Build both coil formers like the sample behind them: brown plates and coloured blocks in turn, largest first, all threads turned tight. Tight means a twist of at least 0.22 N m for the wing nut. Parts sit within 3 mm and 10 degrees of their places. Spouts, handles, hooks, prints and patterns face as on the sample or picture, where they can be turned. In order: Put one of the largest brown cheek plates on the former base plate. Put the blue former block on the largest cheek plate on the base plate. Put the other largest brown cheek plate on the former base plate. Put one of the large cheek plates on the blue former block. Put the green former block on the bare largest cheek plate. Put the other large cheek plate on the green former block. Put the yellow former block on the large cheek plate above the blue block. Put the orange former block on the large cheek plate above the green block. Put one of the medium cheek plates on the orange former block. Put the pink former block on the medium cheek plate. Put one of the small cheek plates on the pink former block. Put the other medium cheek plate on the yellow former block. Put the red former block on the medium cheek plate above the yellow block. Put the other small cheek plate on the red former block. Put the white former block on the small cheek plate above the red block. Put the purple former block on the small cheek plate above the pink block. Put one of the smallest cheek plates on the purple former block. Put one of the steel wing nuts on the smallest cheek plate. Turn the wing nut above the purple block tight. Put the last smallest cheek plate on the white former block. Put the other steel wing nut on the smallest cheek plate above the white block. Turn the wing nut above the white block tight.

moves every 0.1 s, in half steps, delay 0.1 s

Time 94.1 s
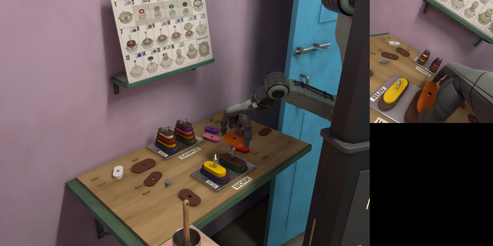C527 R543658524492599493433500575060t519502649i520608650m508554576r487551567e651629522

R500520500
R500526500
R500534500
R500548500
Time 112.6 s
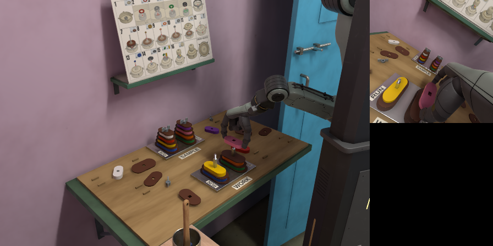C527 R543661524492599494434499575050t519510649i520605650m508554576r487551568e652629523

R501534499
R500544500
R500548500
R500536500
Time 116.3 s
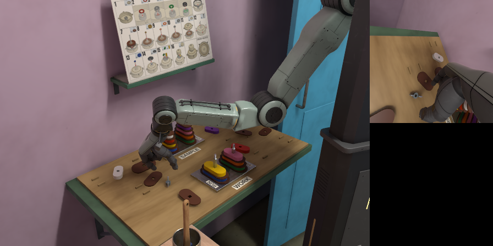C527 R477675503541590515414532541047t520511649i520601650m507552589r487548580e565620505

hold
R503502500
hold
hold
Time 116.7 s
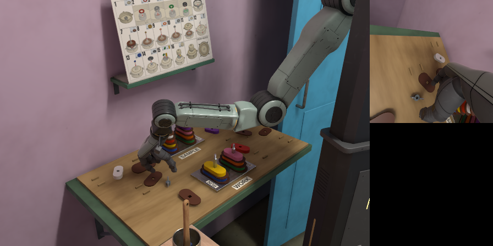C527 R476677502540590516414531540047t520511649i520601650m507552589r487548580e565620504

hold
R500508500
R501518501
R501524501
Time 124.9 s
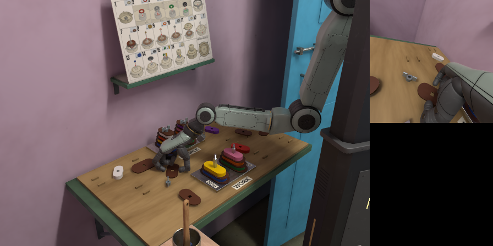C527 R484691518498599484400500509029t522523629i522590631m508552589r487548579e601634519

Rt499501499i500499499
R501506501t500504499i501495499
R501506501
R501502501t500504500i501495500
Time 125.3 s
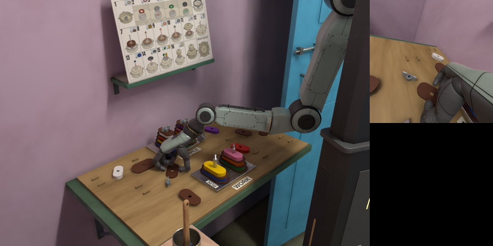C527 R484692519498599485400500509028t522524628i522589630m508552589r487548579e601634519

R500498500t499504501i500496501
R500498500t499500500i499500500
Rt500504499i500496499m500500498r500500499
Rt501510497i502491496m500500496r500500496
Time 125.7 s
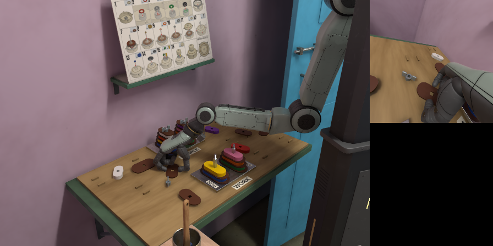C527 R484691519499599485400500509024t522526629i522585631m508552589r487548579e601634519

Rt501513496i502488495
R501496499m500500496r500500496
R503482500t501514496i502486495m500500496r500500497
R510468501500496500500m500500496r500500497
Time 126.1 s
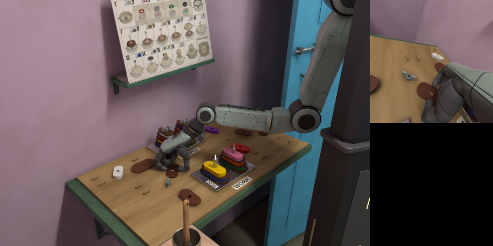C527 R484691519499599485400500509023t522526629i523585630m508552585r487548575e601634519

R533452503500486500500m500500496r500501497
R558444505499478499500m500500496r500501497
R575446508499470499500
R585452509500464500500m500501497r500501497
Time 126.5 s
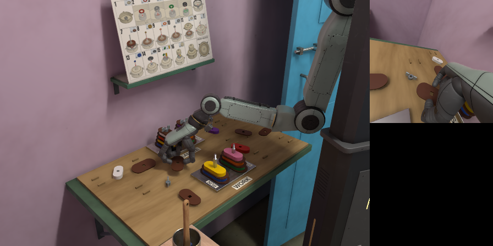C527 R491682519500599484400500500023t522526630i523585630m508552580r487549571e606635518

R587456507500464500500
R588460506500464497500
R589464507500462497500m500501498r500502498
R589466507499462499500
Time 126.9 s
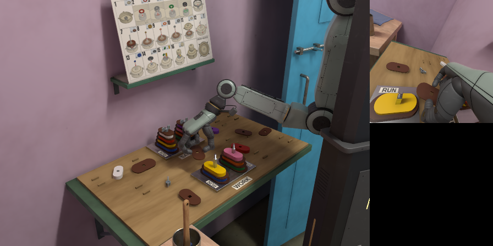C527 R511672521503599486404499473024t522526630i523585630m508553577r487550569e616635517

R589468507500464497500
R587470507500464497500
R578476508500466497500
R567482508498472496500
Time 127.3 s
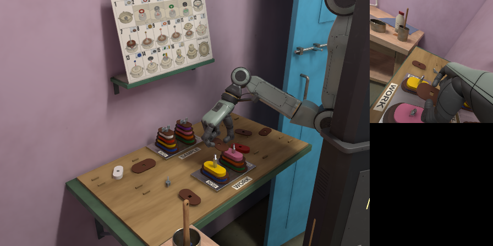C527 R530664523507599487415499448024t522526630i523585630m508554575r487552567e623635514

R548494504498480496500
R531502502500486497500
R516504501
hold
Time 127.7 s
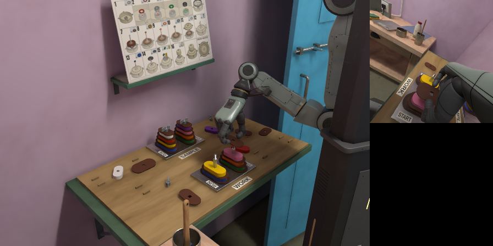C527 R542662524509599488424500435024t522526630i523585630m508554575r487552567e625635512

hold
hold
R499506501496500496500
R499512501496502493500
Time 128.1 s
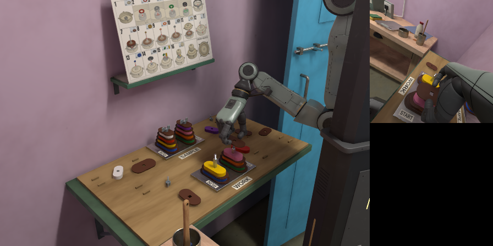C527 R542663524510599488425500434024t522526630i523585630m508554575r487552567e625635512

R499516501497502494500t502515495i502487496
R499518499
R500526500
R500532500
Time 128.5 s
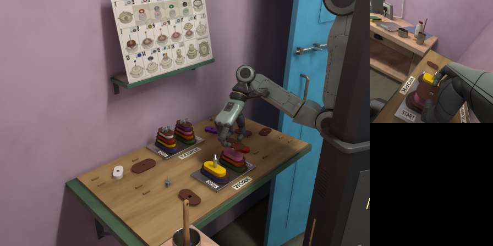C527 R542665524514598486424501435024t523526630i522585631m508554575r487552567e624635512

R500532500
R500530500
R500524500
R500514500t500511496i501490496
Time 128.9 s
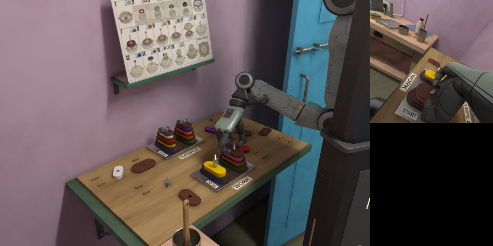C527 R542673524514598486424501435024t523527629i522585631m508554575r487552567e625635511

R501504499t500504499i500496499
R501498499t500499500i500501500
R500498500
Rt500498500i500502500
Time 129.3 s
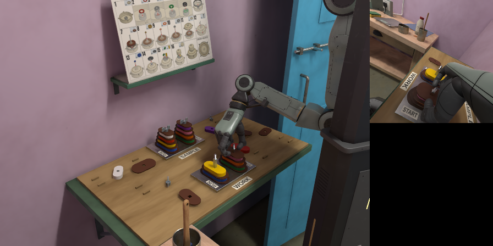C527 R542675524513598486424501435024t523526630i522585631m508554575r487552567e626635511

Rt500497500i500503500m500499503r500499502
Rt499496500i499504500m500498508r500497507
Rm500498509r500497509
Rm500499508r500497508
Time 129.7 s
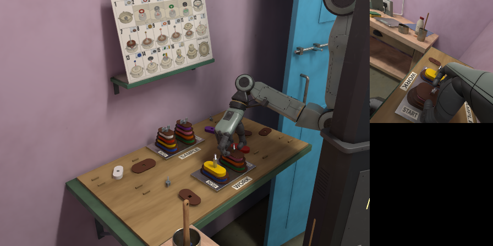C527 R542674524514598486424501435028t523524629i522589631m508553579r487551569e626635511

R500496500t498498503i499502503m500501506r500499506
R500480500i499502503m500501505
R497464500500502500500
R482452502500510503500
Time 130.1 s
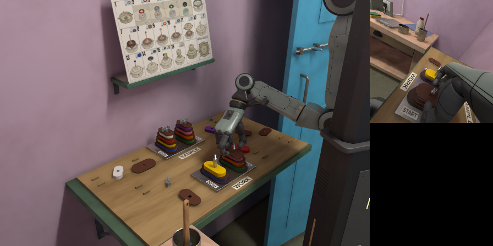C527 R542673524514598486424501435032t521521632i521592633m508552588r487548579e626635511

R465448502497518503500r500500501
R439466503497532503500
R417492504497544506500
R404512503497552509500
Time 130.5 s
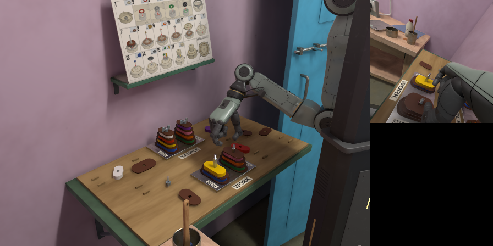C527 R534663524509598483415499447033t521520632i521592634m508553589r487548580e622635514

R401520503499556510500
R398524503502556510500
R398524503502556510500
R401524503502556510500
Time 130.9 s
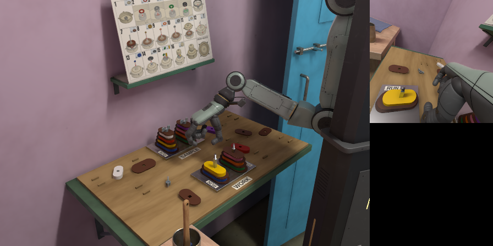C527 R512667525497598481401494485033t521520632i521592634m508553589r487548580e620635516

R404524503503554511500
R409522500505550510500
R415520500505546510500
R415520500505544510500
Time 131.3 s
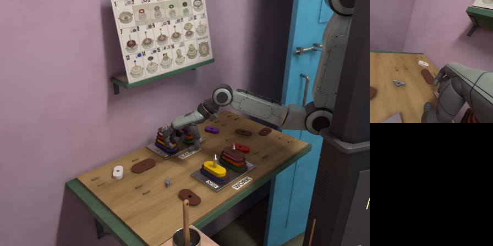C527 R490672526485598486404489524033t521520632i521592634m508553589r487548580e612635517

R418520499506544508500
R418520499506546505500
R418522499506544505500
R421524499506542505500
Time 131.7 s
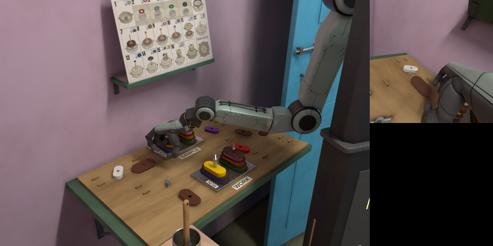C527 R474675526478597494415484551033t521520632i521592634m508553589r487548580e597633516

R438524499507534504500
R459520500506522503500
R480514501503512503500
hold
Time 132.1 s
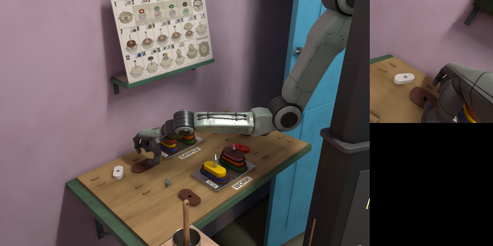C527 R457681526475597505434479573033t521520632i521592634m508553589r487548580e581628513

hold
R500500500
hold
R500510500
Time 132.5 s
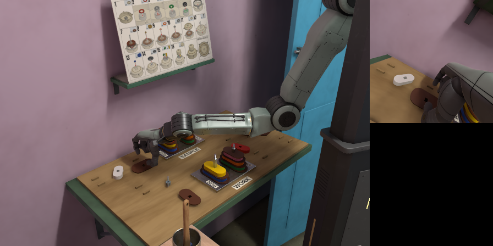C527 R457681526474596506436478574033t521520632i521592634m508553589r487548580e579628512

R500522500
R500530500
R500532500
R500526500
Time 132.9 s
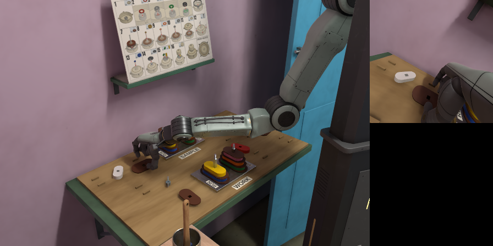C527 R456685526474596506436478574033t521520632i521592634m508553589r487548580e579628512

R500518500t500501499i500499499
R500514500t502504496i501496496
R499516501t502505497i501495497
R496512504501500499500i501496498
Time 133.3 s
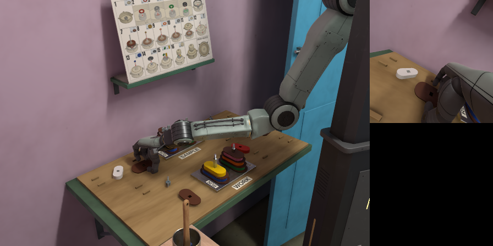C527 R456689526474596505436479574030t520522630i521591633m508553589r487548580e578627512

R496504504i500496499
Rt500498502i500499499
Rt500504501i501494498m500500498r500500498
Rt501509499i502489496m500499496r500500496
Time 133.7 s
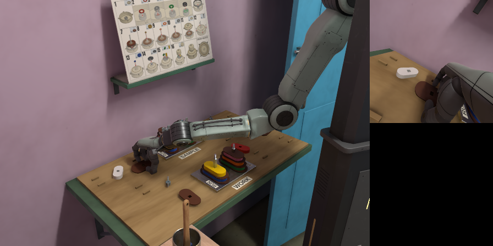C527 R456690526475597505436479574027t522524629i522587631m508553589r487548580e578627512

Rt501513498i502487496
R501504501m500500496r500500496
R504492501500498500500t501515495i502486496m500500496r500500497
R508476500500496500500m500500496r500500497
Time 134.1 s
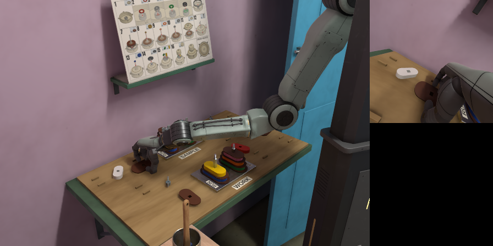C527 R456690526475597506436479574026t522524630i522586630m508552585r487548576e577627512

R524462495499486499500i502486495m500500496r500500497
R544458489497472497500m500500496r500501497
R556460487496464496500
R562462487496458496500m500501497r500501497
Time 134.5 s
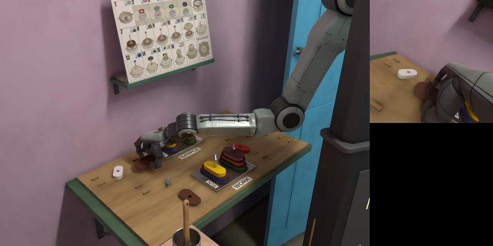C527 R460684525475597503430480568026t522524630i522587631m508552581r487548572e586630514

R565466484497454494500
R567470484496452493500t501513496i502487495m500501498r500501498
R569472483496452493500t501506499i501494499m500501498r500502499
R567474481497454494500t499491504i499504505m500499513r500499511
